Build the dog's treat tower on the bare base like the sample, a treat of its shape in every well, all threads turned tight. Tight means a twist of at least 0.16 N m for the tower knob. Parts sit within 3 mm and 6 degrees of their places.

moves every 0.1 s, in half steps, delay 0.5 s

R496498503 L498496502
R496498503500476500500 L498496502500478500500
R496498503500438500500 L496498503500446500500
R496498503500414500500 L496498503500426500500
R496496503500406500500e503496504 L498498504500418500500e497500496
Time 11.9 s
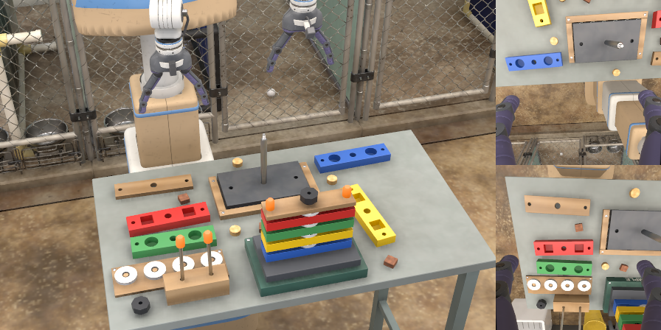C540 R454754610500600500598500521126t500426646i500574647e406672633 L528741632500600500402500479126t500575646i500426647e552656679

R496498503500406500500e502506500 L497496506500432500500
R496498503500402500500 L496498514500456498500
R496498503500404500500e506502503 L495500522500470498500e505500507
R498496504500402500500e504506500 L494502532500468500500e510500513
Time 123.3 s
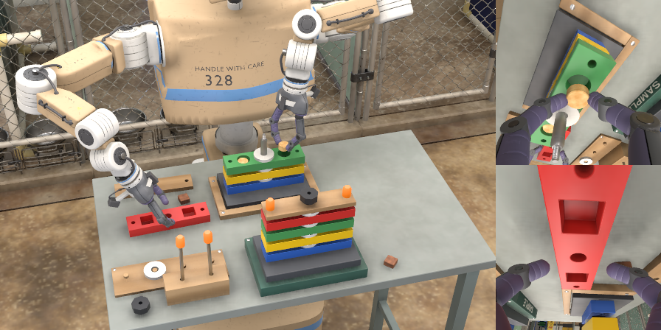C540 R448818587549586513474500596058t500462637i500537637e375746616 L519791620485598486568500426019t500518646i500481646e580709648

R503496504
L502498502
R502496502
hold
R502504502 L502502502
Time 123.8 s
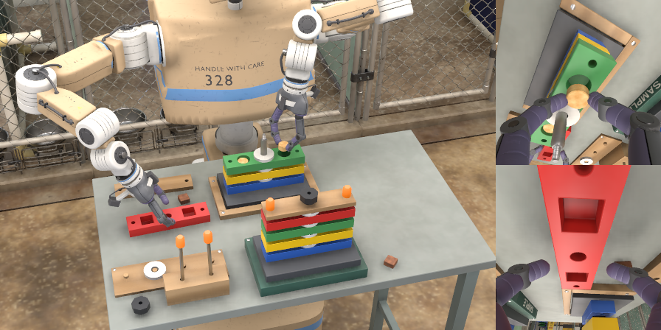C540 R449818587549586513474500597058t500462637i500537637e375745616 L519791620485598486568500426019t500518646i500481646e580709648

R502516502 L502510502
R500526502 L502514502
R500528502 L502514504
R502522504 L502508504
R502508502
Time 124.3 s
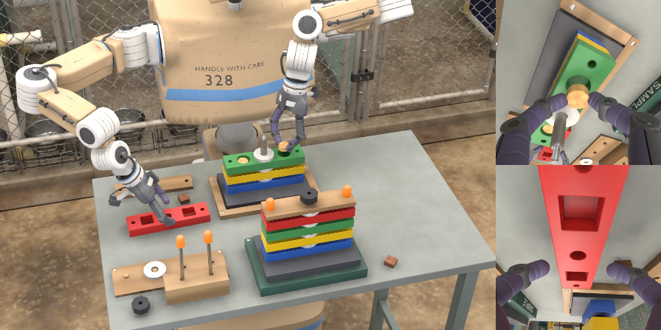C540 R449818587549586513474500597058t500462637i500537637e376745616 L519791620485598486568500426019t500518646i500481646e580709648

hold
L504498502
hold
Rt500510493i500489493 Lt500496499i500507498
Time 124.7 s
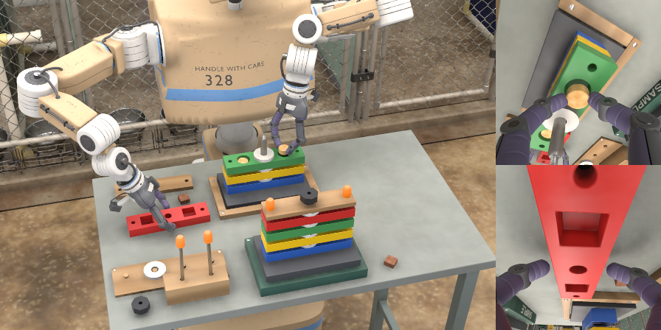C540 R449823587549586513474500596058t500462637i500537637e376748615 L519794619485598486568500426019t500518646i500481646e580711646

R502498502500500502500t500508497i500491498 Lt500499500i500501500
Rt500500499i500497495 Lt500502500i500498500
R502496502t500501501i500497499 Lt500504500i500496500
Rt500509498i500484494 Lt500510499i500491499
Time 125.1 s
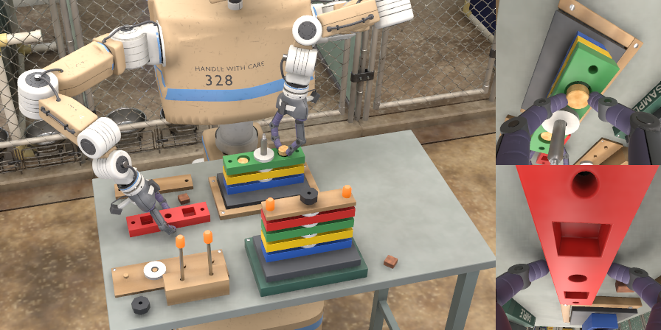C540 R449825587549586513474500597058t500462637i500537637e376748615 L519794619485598486568500426019t500518646i500481646e580711646

Rt500519494i500474489 Li500491500
Rt500520493i500472487 Lt500506500i500494500
Rt500520492i500471482 Li500498500
Rt500520486i500472483
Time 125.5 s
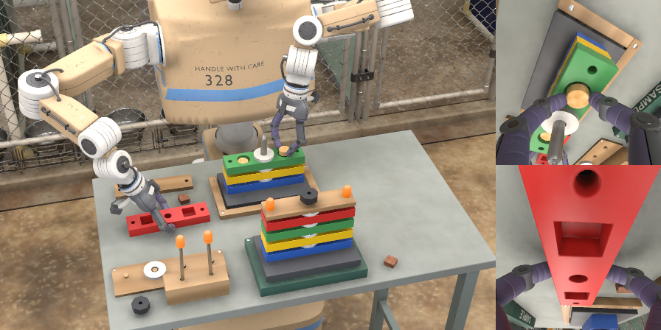C540 R449825587548587513474500597048t500468634i500532634e376748615 L520794619485598486568500426022t500519646i500480647e580711646

Ri500473485
R502484504t500520487i500474487 L502488502
R502464504e498480500 L502468502
R503438504t500518491e500470502 L509460495498498502500
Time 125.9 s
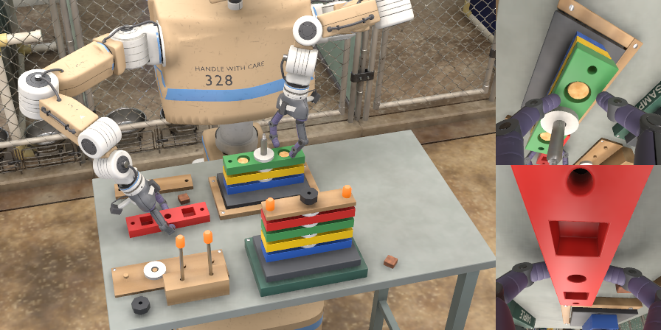C540 R449825587548587513474500597044t500469635i500529632e376748615 L520794619485598486568500426040t500528646i500472647e580711646

R505416505e500460504 L520470482496496503500
R513400508500502500500e501454506 L537488464495496505500
R521390511 L551508448493494507500
R528398515 L560522435491492507500
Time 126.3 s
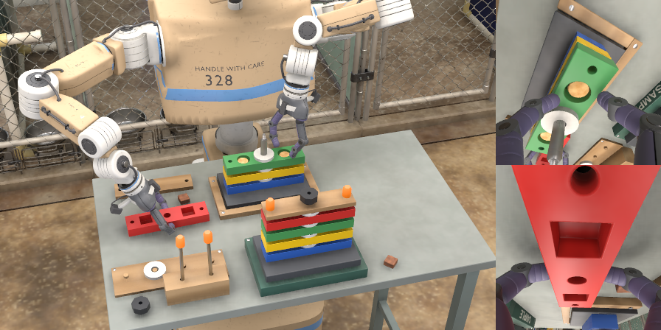C540 R449824587548587513474500597043t500469631i500528631e376748615 L520794619485598486568500426040t500529646i500472646e580711647

R534416520 L565528429491492507500
R536438520 L567530429491494509500
R532456518 L569530428489492509500e540536503
R534466518 L569530428489492509500
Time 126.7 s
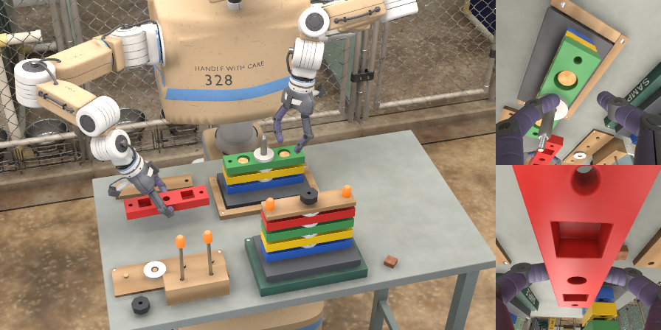C540 R450808588548587512475500597043t500469631i500528631e376740616 L523788615483597484569500428040t500529646i500472646e584709649

R542462523500502500500 L569530428489492509500
R557454531 L569532426489492507500
R572450539 L567530427487492507500
R585450546 L567530426487492508500
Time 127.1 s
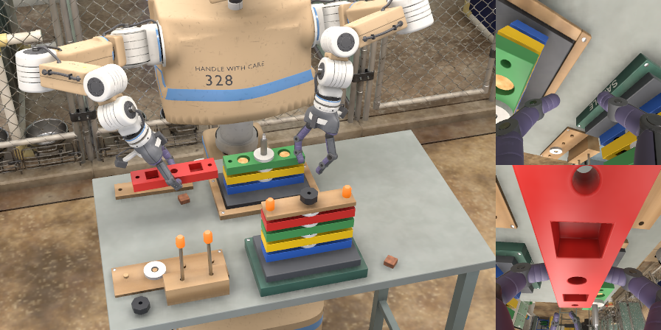C540 R456791591548587512475500597043t500469631i500528631e378732616 L536794600478595478573501431040t500529646i500472646e594717649

R593458549 L569530426489492509500
R596472552500502498500e573472481 L569532426489492507500
R598486552e579480479 L565530425487492507500
R596496552e585486480 L561530429487492507500
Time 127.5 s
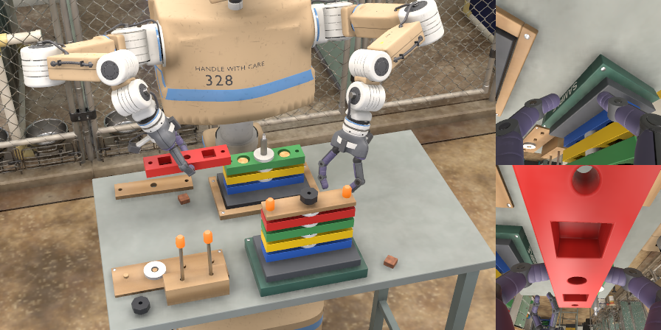C540 R464783595548587512476500597043t500469631i500528631e383728614 L550801584474592470576501435040t500529646i500472646e600725649

R595504550e589490482 L558530432487492507500
R583508544500502498500 L547530445489492507500
R564510536 L531528463491494505500
R540506523t500518492i500474486 L515522480
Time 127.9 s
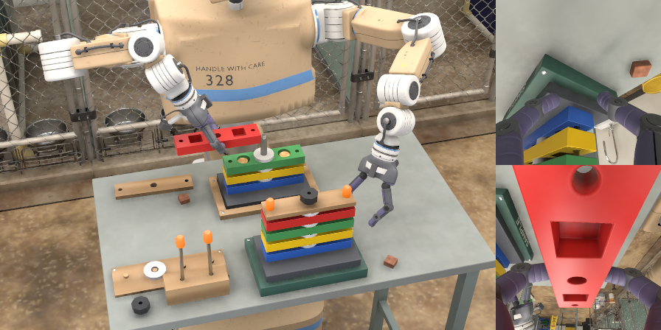C540 R483776604548587511476500597043t500469631i500528631e396722610 L565808568471588462579501439040t500529646i500472646e602734647

R517502512
R500498504
hold
hold
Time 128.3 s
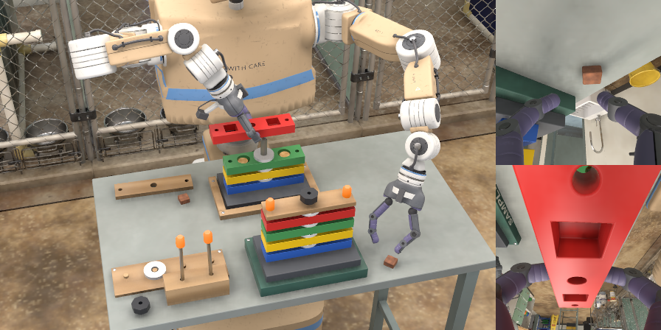C540 R505777615548587511478500597043t500469631i500528631e417719607 L578816553468583454583500444040t500529646i500472646e598744642

hold
hold
R494498501 L494496503
hold
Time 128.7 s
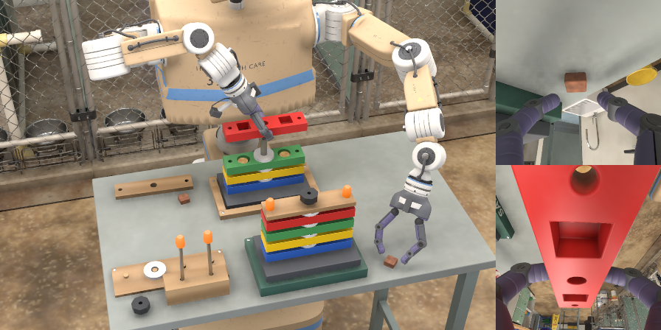C540 R509778617549587511478500597043t500468631i500528630e419719607 L580818551468582452583500445040t500529646i500472646e597746641

hold
hold
R500500502500500502500 L497506506
R500502504 L497514506
R500508504 L500520504
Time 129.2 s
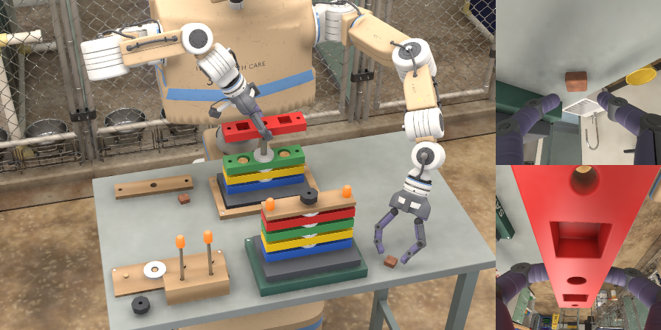C540 R508778617549587511478500597043t500468631i500528630e419719607 L579818551469582452583500445040t500529646i500472646e597746641

R498516504500498500500t500519492i500473485 L500518502
R498522502 L498510504
R498522502
R498522504
R498526504
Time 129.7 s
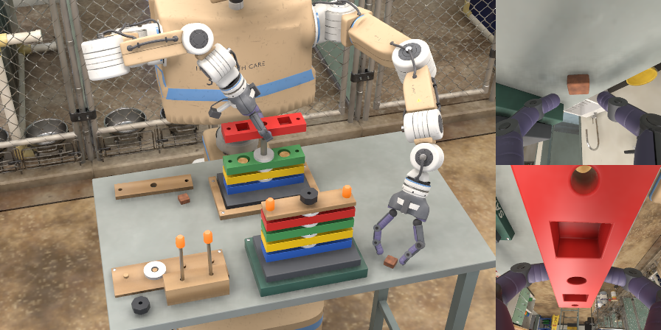C540 R508778617548587511478500597043t500468631i500528630e419719607 L579820551468582452583500445040t500529646i500472646e597747641

R498536502
R498546502
R498540502
R498528502
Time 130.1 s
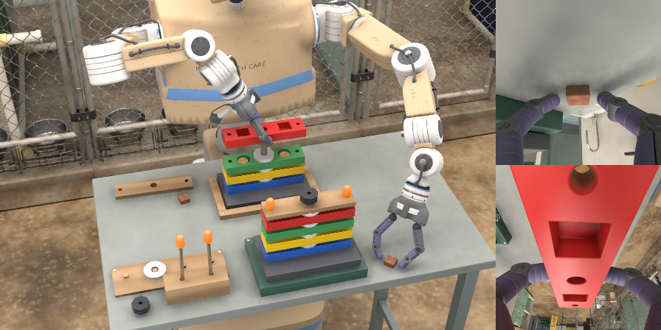C540 R508783617548587511477500597043t500468631i500528630e420723605 L579823551468582452583500445040t500529646i500472646e597749641

R498516502
R498510502
hold
hold
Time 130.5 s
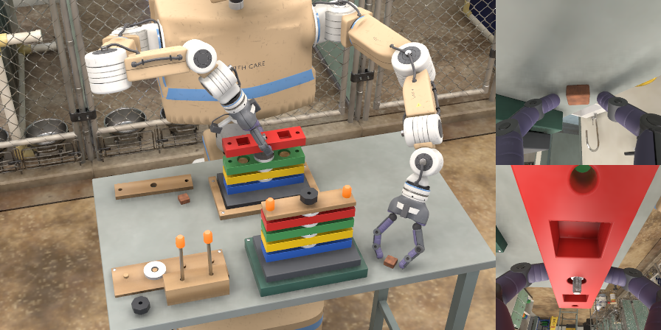C540 R508791617548587512477500597043t500468631i500528630e420727603 L579823551469582452583500445040t500529646i500472646e597749641

hold
Rt500510496i500485494 Lt500488500i500512500
Rt500499500i500499500 L498496504498500502500t500497499i500504499
Rt500498503i500501500 Lt500493498i500509498
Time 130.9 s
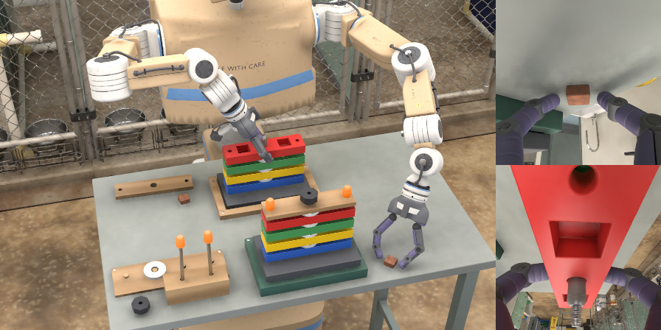C540 R508796617548587511477500597043t500468631i500528630e421730602 L579823551469582452583500445040t500529646i500472646e597749641

Rt500496506i500503500 L498496504500500500500t500495500i500505500
Rt500495509i500509508 Lt500497501i500503501
R498496502t500494507i500510509 Lt500500501i500499501
R498474502t500498501i500507507 Lt500500499i500503499
R496450500500502502500t500501497i500501502 L498494504t500496498i500508497
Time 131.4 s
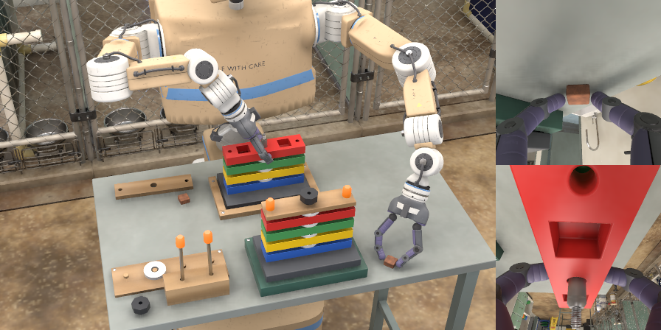C540 R508796617548587512477500597047t500466632i500530630e421730602 L579823551468581452583500445028t500523645i500478646e598749641

R489442493t500500498i500498500e488462515 L495478507500502500500t500493497i500512496
R478450481500504500500t500501498 L490458513500506500500i500510496
R459468459500506500500 L474444531500514500500t500492498i500510497
R443484439500508500500 L456438551500520498500t500492498
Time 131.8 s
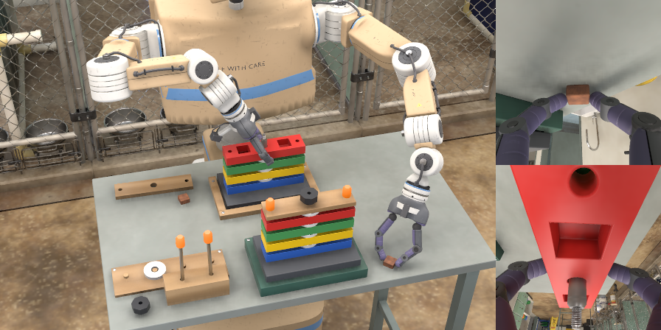C540 R508795617548587512477500597061t500461640i500539638e421730602 L579822551468582452583500445024t500520646i500480647e597749641

R430498427500510500500 L444442568500522498500e534452534
R425506422500510500500t500499501 L434448577500524500500e528454534
R425512420500510500500 L430452582502526502500
R427514423498510500500 L432454580502526502500
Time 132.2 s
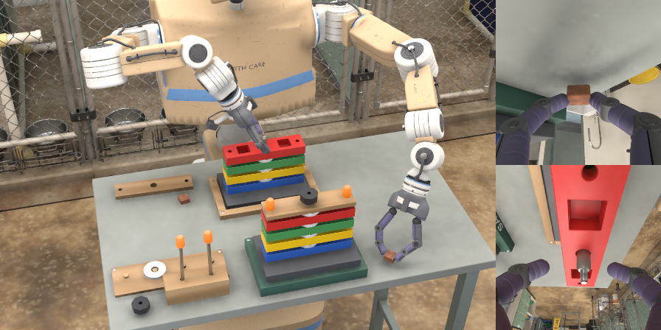C540 R505785614548587510479500598059t500462638i500538638e418723605 L578817552467582453582500442020t500520645i500483645e598747642

R427518421498512500500 L432452582502526500500
R428520425500510502500 L432452580502526500500
R428524425500510502500 L432452580502526500500
R429528423498510502500 L432454580502526500500
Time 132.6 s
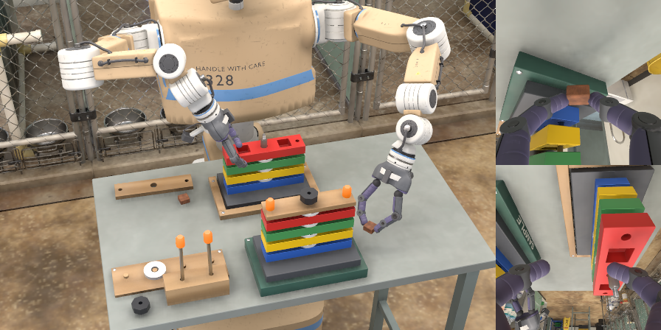C540 R491785598548587508486499599059t500462637i500538638e405725606 L566806566461582458572499430020t500519645i500482646e606736649

R430532425498512500500 L432454580502526500500
R430536425498512500500e492514499 L430452580502526502500e493470511
R434542430498512502500e503516494 L430454580502526502500
R434544428498510502500e507518491 L430458582502526500500
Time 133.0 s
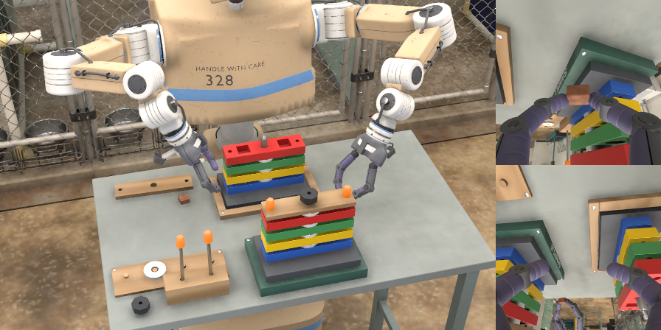C540 R476789582549587504493499600060t500462638i500538638e396729608 L552797583454582466558499419020t500519645i500482646e610730656

R436548432498510500500e516520488 L432470580502526500500
R438550432498510500500 L434480579502524500500
R445556439498512502500 L446492566500518502500
R456562450500510502500 L460502550500512502500
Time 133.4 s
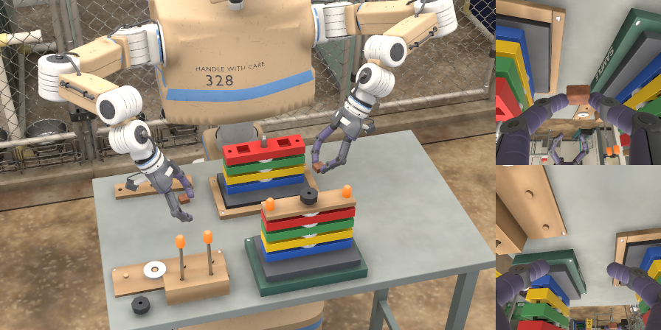C540 R462797565549587500500499600060t500462638i500538638e392733608 L538788599448582475543499410020t500519645i500482646e610724659

R473560471500508502500 L479504528
R488552486498506502500 L492500513502504500500
R496528498
R502508502498502500500
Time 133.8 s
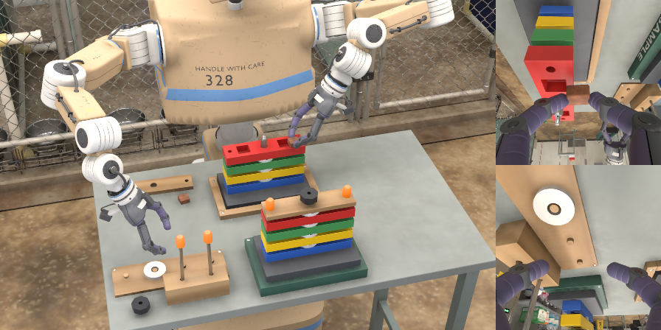C540 R448808550549587497507499600060t500462638i500538638e394737606 L524783615446582484527499404020t500519645i500482646e608719660

hold
R502496504
hold
hold
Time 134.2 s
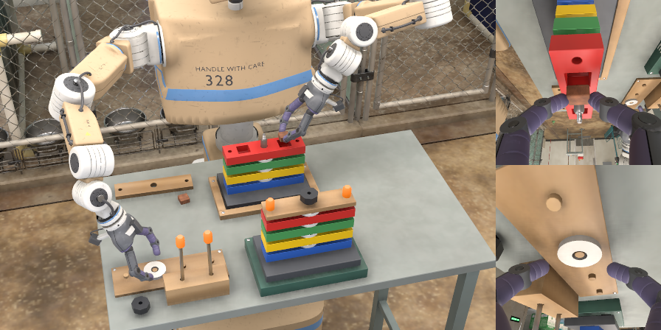C540 R443820544548588494512500599060t500462638i500538638e398744603 L520783620444582487523500403020t500519645i500482646e607719659

R503496504 L502498502
R503496506
R503496506 L502498502
L502498502
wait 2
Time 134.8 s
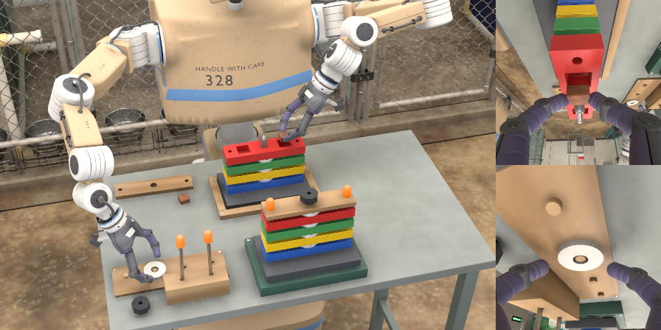C540 R443820544548587494513500599060t500462638i500538638e397745603 L520783620444582487523500403020t500519645i500482646e607719659

R502506504t500504495i500495493 L502500502500498500500
R502514504t500505493 L502502502
R502518502i500496494 L502508502
R502516502t500502497i500499497 L502512502
R500510504t500501499 L502512502
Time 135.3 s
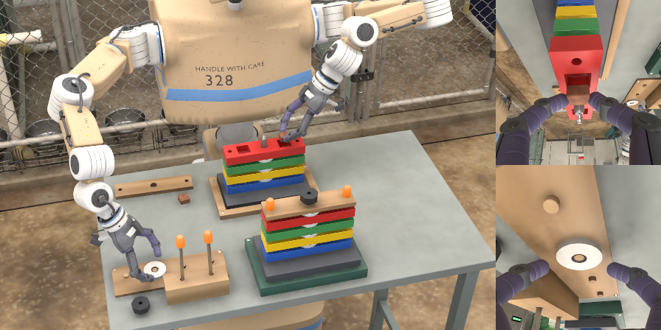C540 R443820544548587494513500599060t500462638i500538638e397745603 L520783620444582487523500403020t500519645i500482646e607719659

R500502504t500501502i500498499 L500508504
Rt500501503i500494498 L500504504
Rt500504502i500491497
Rt500500499i500501500
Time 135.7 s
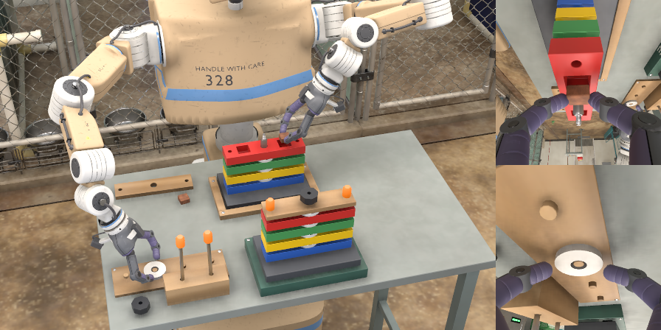C540 R443823544548587494513500599050t500466632i500533632e397746603 L520784620445582487524500403020t500519645i500482646e607720659

Ri500504501
Rt500499498i500506502
hold
Rt500505499i500496501 Lt500495498i500509497
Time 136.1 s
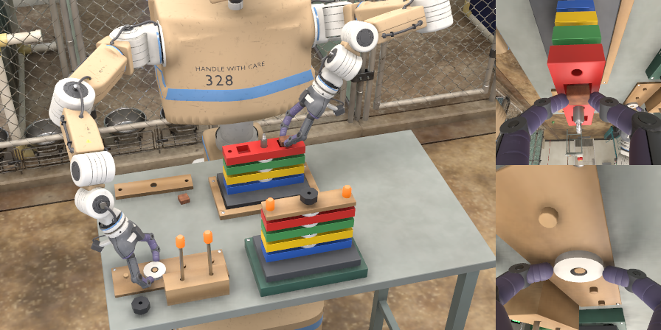C540 R443824544548587493513500599047t500467632i500531630e397747603 L520787620445582487524500403020t500519645i500482646e607721658

Rt500510499i500495500 Lt500498499i500503499
L502496502500500502500t500501500i500499500
Rt500504499i500494498 Lt500503500i500497500
Rt500509495i500482492 L500498502t500505500i500495500
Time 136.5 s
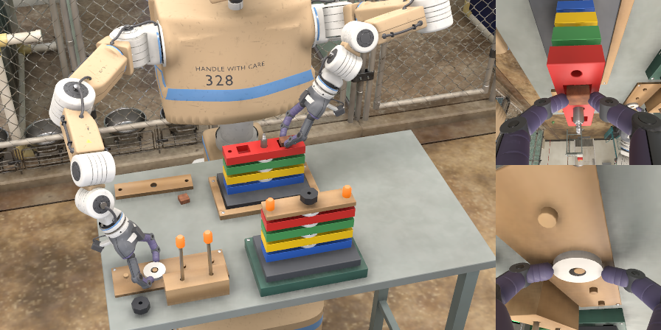C540 R443825544548587494513500599047t500467631i500531630e397747603 L520787620445582487524500403020t500519645i500482646e607721658

Rt500515492i500472486 Lt500508500i500492500
Rt500517491i500471484 Lt500505500i500494500
Rt500518491i500472486
hold
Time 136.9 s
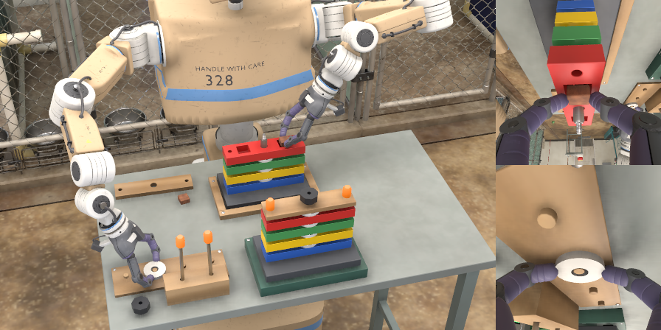C540 R443824544548587494513500599042t500473631i500531631e397747603 L520787620444582487524500403022t500520646i500481646e607721658

hold
R503476506 L513480506498498500500t500513500i500487500
R507454511500498500500 L529462510498496500500t500516501i500484501
R521436527 L549458514500488496500
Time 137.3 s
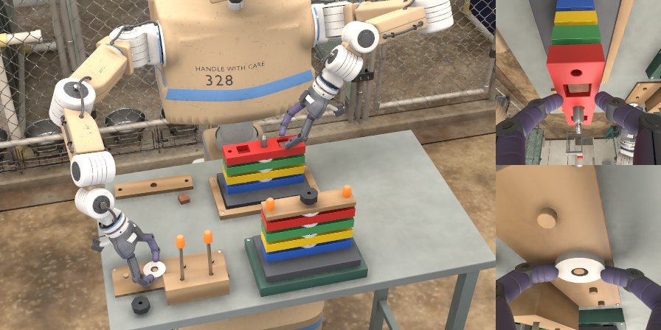C540 R443825544548587494513500599040t500472630i500529630e398747603 L520787620444582487524500403035t500527646i500475646e607721658

R537430545500496500500 L563470514503480492500t500507500i500492500
R549426558500494500500 L581490512503474490500e532494554
R558428567500494500500t500517491i500475488 L593510511503470490500e537506557
R562432572502494500500t500519490i500472486 L601520512505468491500e537516557
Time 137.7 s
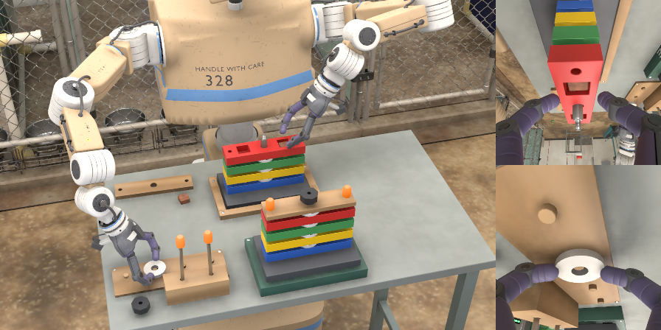C540 R443822544548587494513500599040t500473630i500529630e397746603 L522784620444582486525500403048t500533646i500469646e608721659

R562434572502494500500 L600522510505468491500
R562438572502494498500 L600524510507468489500
R562440572502494498500 L596524509507468489500
R562444574502494500500 L590524509507470491500
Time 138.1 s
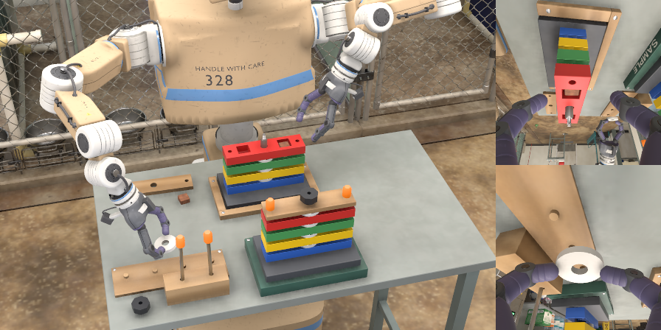C540 R451808553548588495510501600040t500472631i500529630e392739606 L536781622451584479539499408069t500543646i500458647e614719670

R565444576500494500500 L584526508505472491500
R565452576500494498500 L560528505505478493500
R567456579502494498500e535472496 L538526505505484495500
R567464581502494498500e541470497 L516516502502492496500
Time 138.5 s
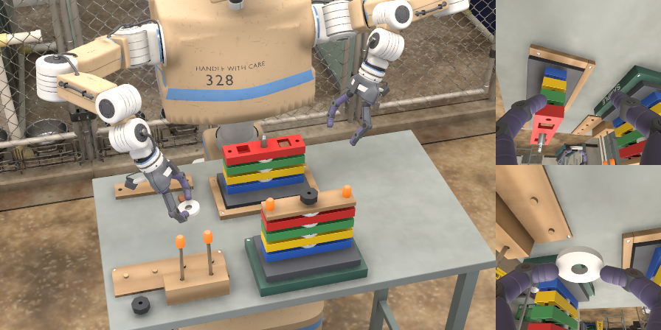C540 R464795568548588497506500600040t500472631i500529630e390733609 L558786624462588472559500419069t500544646i500457647e622723682

R569468583500494500500t500518490i500474488 L504504502500496498500
R569474583500494500500t500515492i500478491
R569478583502494498500t500511494i500484494
R567486581502494498500t500509495i500487495
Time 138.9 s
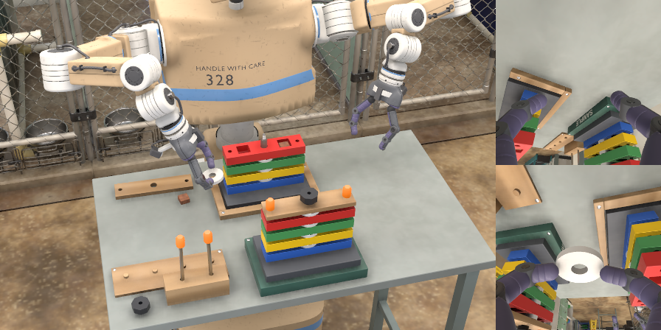C540 R478785584548588498503501600040t500472631i500529630e394728609 L573792625471591470572500431069t500544646i500457647e626729689

R565494576
R553500563500496498500i500486495
R537504547
R519504528
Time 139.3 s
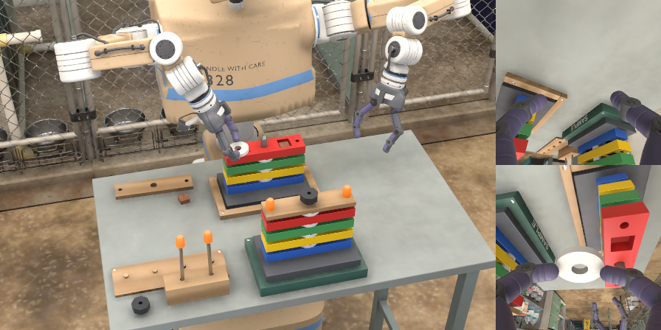C540 R495778603548588500498501600040t500473630i500529631e406721608 L575793625473591470574500433069t500544646i500457647e627730689

hold
hold
hold
hold
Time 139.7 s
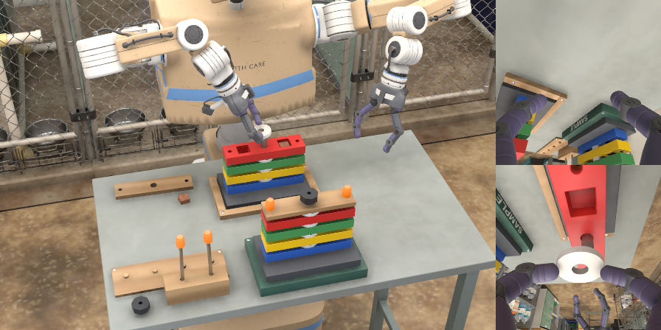C540 R506778615548587502496500600040t500473630i500529631e416719607 L575794625473591470574500433069t500544646i500457647e627730689

hold
R494498499
L496496502
hold
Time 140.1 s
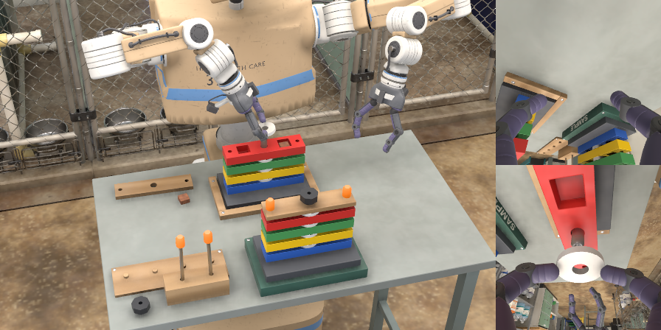C540 R507779617549587502496500600040t500473630i500530631e419719607 L575793625473591470574500433069t500544646i500457647e627730689

hold
R498498502
R498498502500500502500
R498498500501500508500
R498498500502500516500
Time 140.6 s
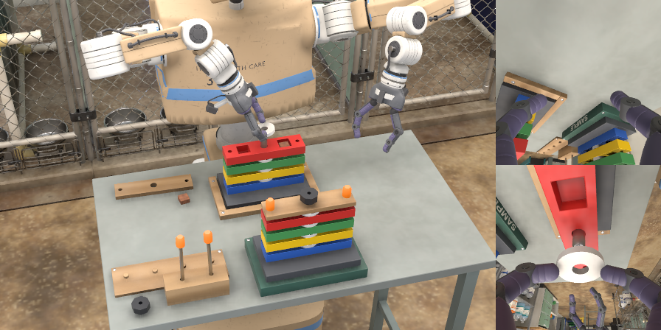C540 R507779617549587502496500600040t500473630i500530631e419719607 L575793625473591470574500433069t500544646i500457647e627730689

R498500498504500521500
R500500498504500519500
R498506500501500512500
R496514502
R496520502
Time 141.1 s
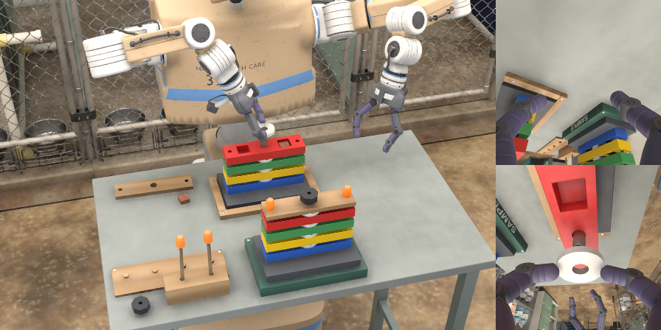C540 R507779616545589503496499600040t500473630i500530631e420718607 L574793625473591470574500433069t500544646i500457647e626730689

R498522502
R498524502
R498526504e501510494
R498524502
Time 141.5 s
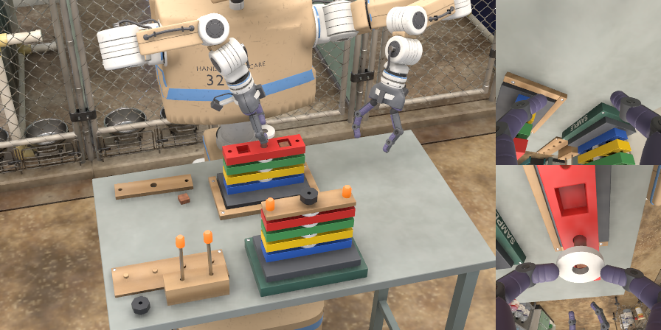C540 R507780616535594504496497600040t500473630i500530631e427715609 L575793625473591470574500433069t500544646i500457647e626730689

R498516502t500508497i500485494
R496510502
R496506502
hold
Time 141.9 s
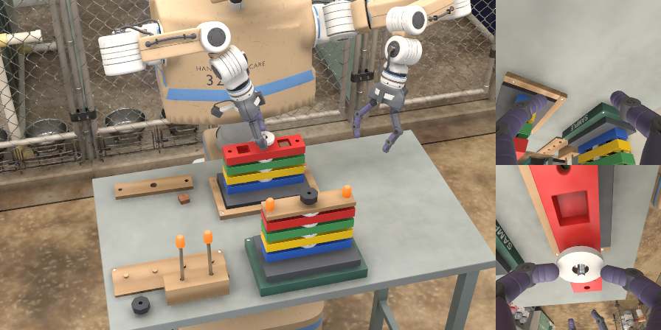C540 R507786616535594504496497600040t500473630i500530631e428718608 L574793625473591470574500433069t500544646i500457647e626730689

R498500502
Rt500510496i500483492
Rt500509496i500484493
Rt500508497i500486494
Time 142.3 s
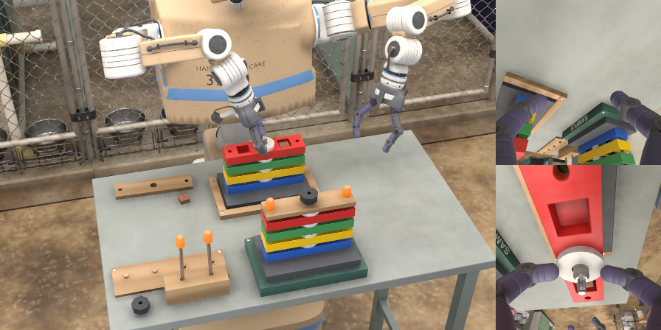C540 R507790616535594504496497600040t500473630i500529631e428719607 L574793625473591470574500433069t500544646i500457647e626730689

Rt500503499i500494498
Rt500499500i500501500
Rt500497500i500503500
Rt500496500i500504501
hold
R498496502t500497500
R498482502i500500499
R498466502i500499499
R498458504500500502500
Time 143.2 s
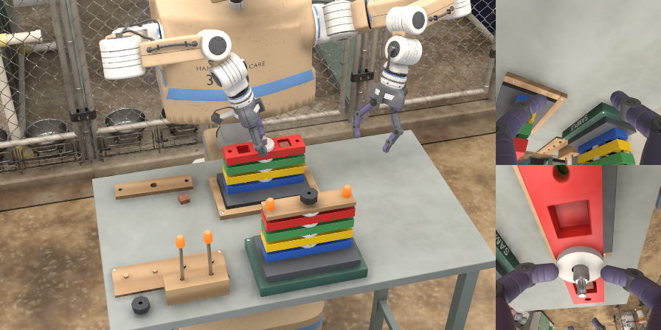C540 R507790616535594504496497600043t500471630i500531631e428720607 L575793625473591470574500433069t500544646i500457647e626730689

R498456502
R498468502
hold
hold
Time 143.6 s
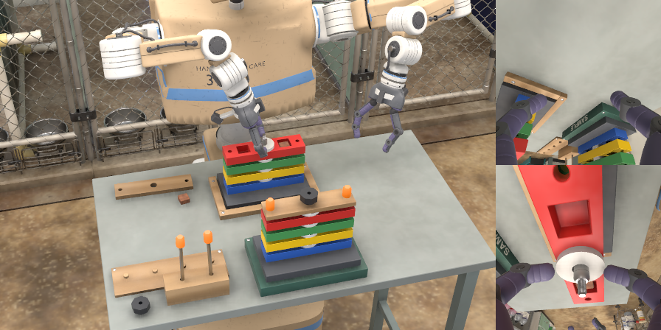C540 R507789616535594504496497600048t500468630i500533632e428719607 L574793625473591470574500433069t500544646i500457647e626730689

hold
Rt500499501i500501501
Rt500491509i500509508
Rt500478515i500524515
